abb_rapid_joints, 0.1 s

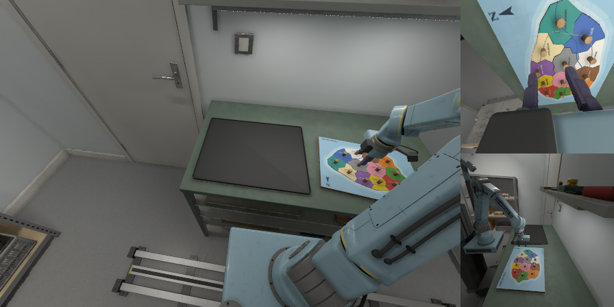R joints 48 25 20 114 -25 50 -117, 435 -243 120, 1 0 -100, 99 -14 1, 41. Torso joints 537. Base. Camera 14 194 637, 61 8 -79, 13 -99 0
MoveAbsJ [48.5,24.8,19.8,113.7,-25.0,50.1,-116.9], vmax, fine, tool0;
g_MoveTo 41.1;
Set_torso [536.9];
Set_base [0.0,0.0,0.0];

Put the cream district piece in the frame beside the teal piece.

MoveAbsJ [50.4,19.1,21.2,114.7,-23.8,55.4,-120.9], vmax, fine, tool0;
g_MoveTo 71.6;
